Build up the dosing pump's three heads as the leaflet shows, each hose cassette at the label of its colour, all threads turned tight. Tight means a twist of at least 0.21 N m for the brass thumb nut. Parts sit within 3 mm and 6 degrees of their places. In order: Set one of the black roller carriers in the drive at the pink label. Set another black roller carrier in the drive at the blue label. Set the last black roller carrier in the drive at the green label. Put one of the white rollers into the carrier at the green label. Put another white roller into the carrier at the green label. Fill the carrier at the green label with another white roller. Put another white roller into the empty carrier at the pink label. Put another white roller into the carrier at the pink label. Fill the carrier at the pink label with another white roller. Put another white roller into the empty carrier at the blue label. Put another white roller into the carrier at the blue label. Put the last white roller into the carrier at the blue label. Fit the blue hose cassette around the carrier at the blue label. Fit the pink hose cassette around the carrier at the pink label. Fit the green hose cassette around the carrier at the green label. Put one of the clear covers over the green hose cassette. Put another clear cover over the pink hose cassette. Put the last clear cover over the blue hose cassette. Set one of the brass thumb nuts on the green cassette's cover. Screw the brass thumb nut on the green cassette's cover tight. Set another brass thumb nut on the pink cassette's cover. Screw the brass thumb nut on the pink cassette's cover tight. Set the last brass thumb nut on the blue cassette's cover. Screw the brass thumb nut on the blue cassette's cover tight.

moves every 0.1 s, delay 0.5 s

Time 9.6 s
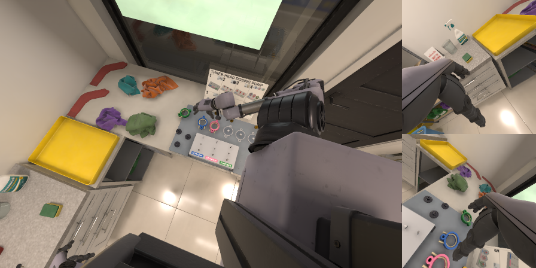C572 R506687347500600500406500533096t515488623i526605624m505606625r484606622l460602603e605608329 L364684175500600500594500467096t515512623i526395624m505394625r484394622l460398603e467636161

hold
B501503497
B503511487
B506523474
B509534462
B513544451
B516552441
B519559432
B520563428
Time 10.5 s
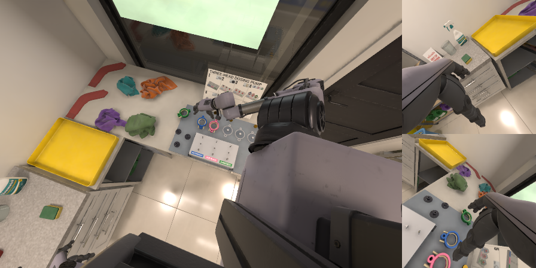C572 R507687346500600500406500534096t515488623i526605624m505606625r484606622l460602603e605608329 L363684176500600500594500466096t515512623i526395624m505394625r484394622l460398603e467636161

B520565426
B521566424
B520564426
B519559432
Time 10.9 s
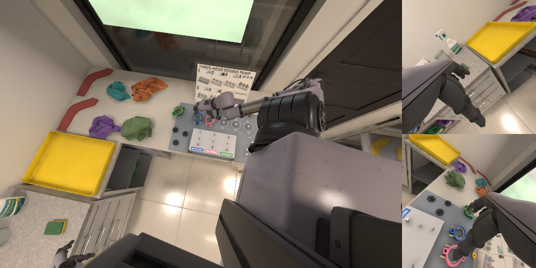C571 R505684346500600500406500534096t515488623i526605624m505606625r484606622l460602603e602605333 L362681175500600500594500466096t515512623i526395624m505394625r484394622l460398603e468633162

B517553439
B514546447
B511537458
B507526470
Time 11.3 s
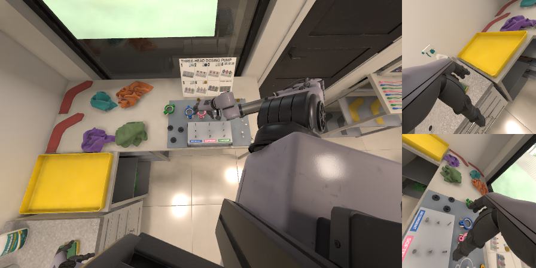C571 R506686344500600500407500536096t515488623i526605624m505606625r484606622l460602603e603607329 L358683177500600500593500464096t515512623i526395624m505394625r484394622l460398603e465635161

B504515483
hold
hold
hold
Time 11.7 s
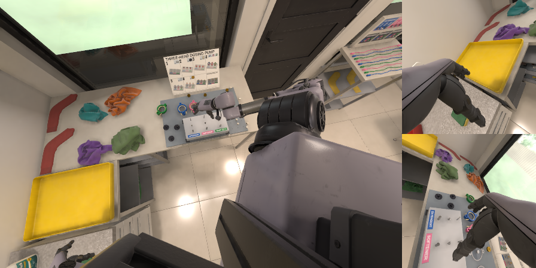C571 R507686348500600500406500533096t515488623i526605624m505606625r484606622l460602603e605607334 L366683176500600500594500467096t515512623i526395624m505394625r484394622l460398603e471635163

hold
hold
hold
hold
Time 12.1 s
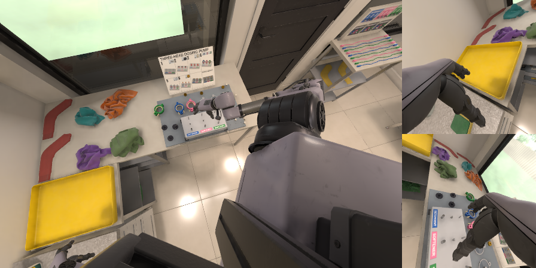C572 R503688349500600500405500533096t515488623i526605624m505606625r484606622l460602603e602610332 L362685176500600500595500467096t515512623i526395624m505394625r484394622l460398603e465637163

Rm500495500r500499500
Rm500471496r502482501l501495503
Rm500447477r504452489l507468506
Ri500499500m500449460r505439461l512441488
Rm500471457r503459450l510447461
Rm500491473r500485459l505473453
